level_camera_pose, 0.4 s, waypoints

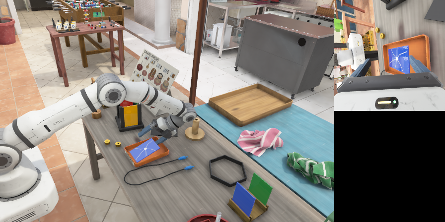R -55 728 872, -76 65 -6, 59 72 36, 110. Camera 810, 2 55 84, 100 -4 0
R486682468424565494559572536110

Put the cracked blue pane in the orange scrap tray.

R489685469
